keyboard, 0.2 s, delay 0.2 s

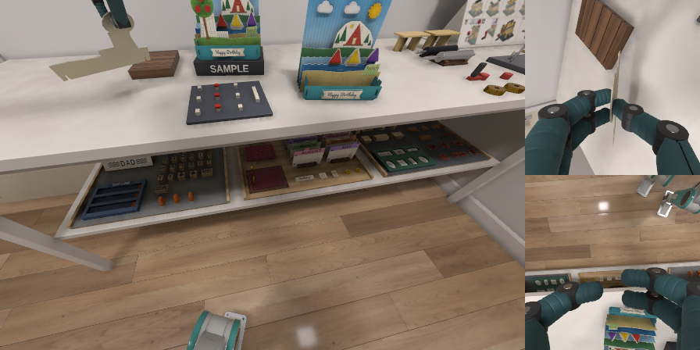R 307 -56 167, 0 100 0, -98 0 -18, 17, tips 0 -18 129, 12 16 131, -12 16 131. L -282 59 443, -47 70 53, 47 71 -53, 0, tips 0 7 145, 12 -7 146, -12 -7 146. Base. Head 18 50. Camera 220, 0 77 64, 100 0 0

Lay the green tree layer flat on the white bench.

B 2 0 0.0
